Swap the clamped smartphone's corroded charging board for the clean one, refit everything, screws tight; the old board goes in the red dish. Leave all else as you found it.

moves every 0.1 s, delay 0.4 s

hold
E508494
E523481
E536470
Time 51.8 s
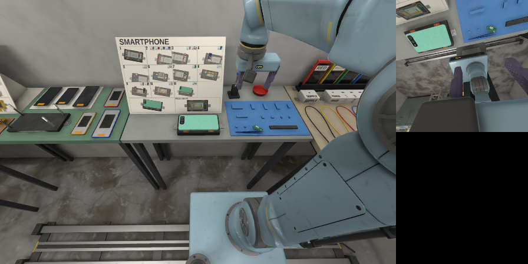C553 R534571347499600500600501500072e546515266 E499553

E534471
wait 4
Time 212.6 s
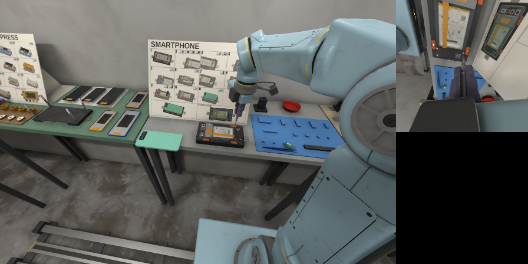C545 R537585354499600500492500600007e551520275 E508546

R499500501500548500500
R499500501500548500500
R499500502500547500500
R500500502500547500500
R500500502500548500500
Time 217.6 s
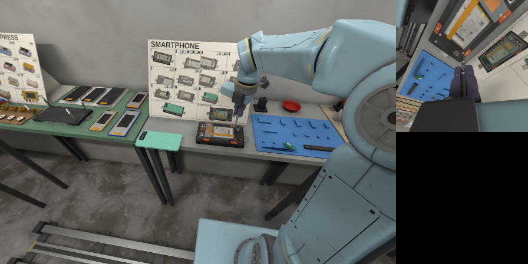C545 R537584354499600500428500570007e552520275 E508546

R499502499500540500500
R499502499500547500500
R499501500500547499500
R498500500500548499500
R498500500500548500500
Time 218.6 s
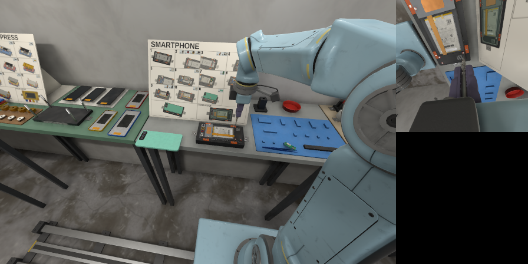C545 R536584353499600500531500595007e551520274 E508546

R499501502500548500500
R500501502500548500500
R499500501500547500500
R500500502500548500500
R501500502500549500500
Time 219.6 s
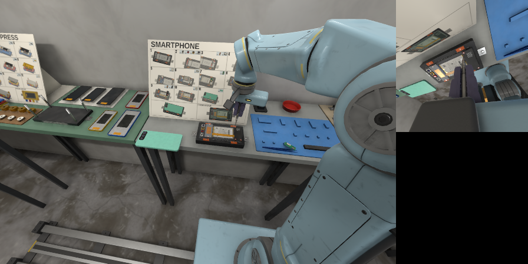C545 R536585355500600501584500446007e550520276 E508546

R501500500501549500500
R502500500500550500500
R502500500500550500500
R501500499500549500500
R501500499501544500500
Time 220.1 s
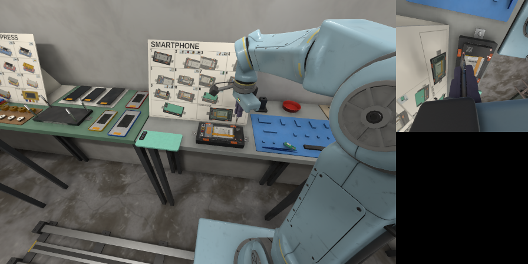C545 R536585355501600500514500401007e549520276 E508546

R501502500500521500500
R500504500500499500500
R499505500500487500500
R499505500500479500500
R498505501499466500500
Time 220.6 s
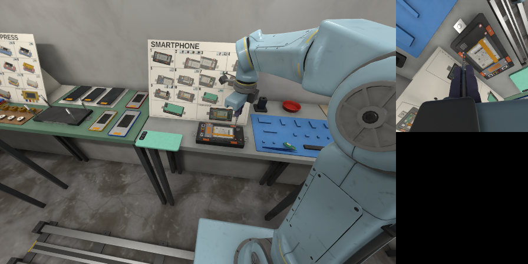C545 R537585355501600500427500431007e549520276 E508546

R498505501499454500500
R499505501499449501500
R498505500499448501500
R498505500499450500500
R498505499500450500500
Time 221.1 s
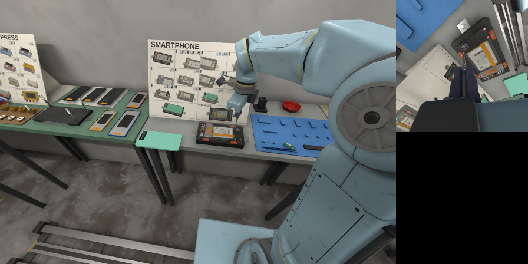C545 R537585355501600500453501412007e549520276 E508546

R498505499500450500500
R498505499499450500500
R499505499499451500500
R499505499499450500500
R499505498500450500500
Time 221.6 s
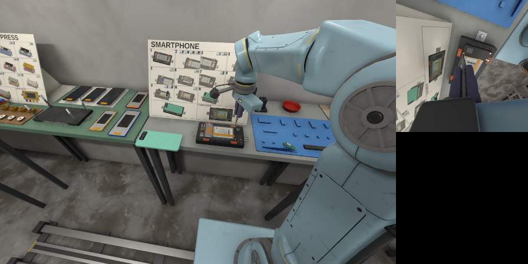C545 R536585355500600501544501410007e549520276 E508546

R500505498500451500500
R500505498499450500500
R501505498499450500500
R501505499499450500500
R501505499499451500500
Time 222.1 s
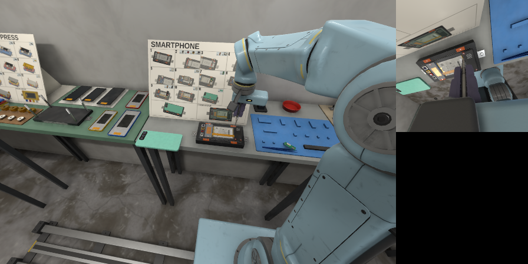C545 R536585354500600502600500491007e550520275 E508546

R501505499499450500500
R501505499500451500500
R501505500499451500500
R502505500499450500500
R502505500499450501500
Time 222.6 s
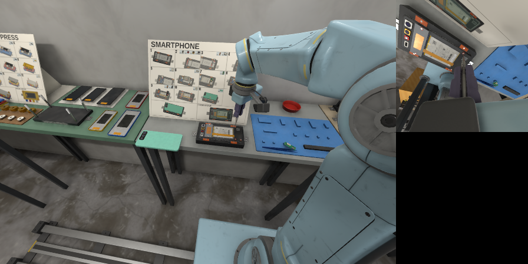C545 R536585354499600501566500575007e551520275 E508546

R502505500500451501500
R501505501499451500500
R501503501499458500500
R501498500499477500500
R501495500
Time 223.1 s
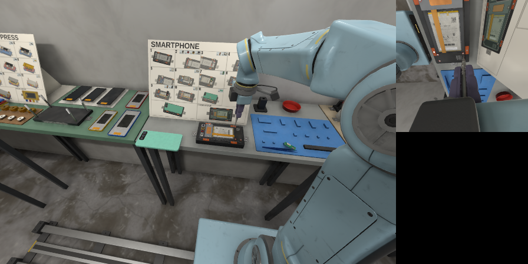C545 R537585354499600500489500599007e551520275 E508546

R501495500
R500498500
hold
hold
R500502499501521500500
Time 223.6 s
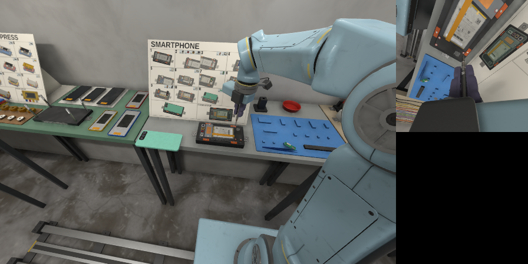C545 R537584354499600499437500578007e552520275 E508546

R499503499501541500500
R498502500500548500500
R498501500500548500500
R499500500500549500500
R498500500500549499500
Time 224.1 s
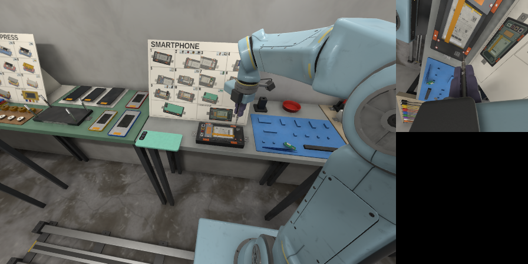C545 R537584353499600500465500594007e551520274 E508546

R498501501500549499500
R498500501500549500500
R499500501500548500500
R499500501500548500500
R499500501501549500500
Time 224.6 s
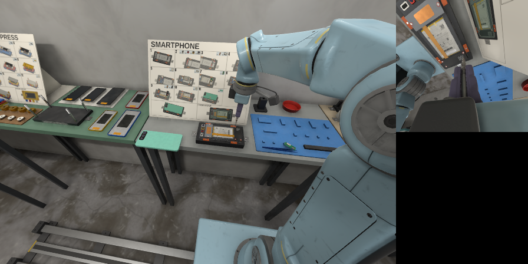C545 R536584353500600500546500589007e551520274 E508546

R500500501501550500500
R500500501500549500500
R500500502499549500500
R500500502500550500500
R501500502500549500500
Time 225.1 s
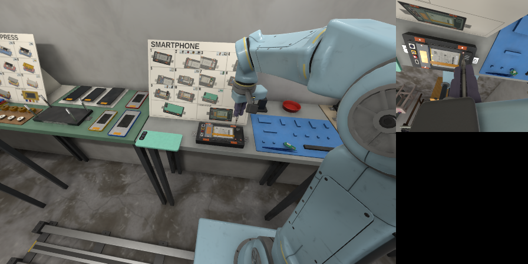C545 R536584354500600501599500517007e550520274 E508546

R501500501500548500500
R501501501500548500500
R501500501500548500500
R502500501500549500500
R502500501500549500500
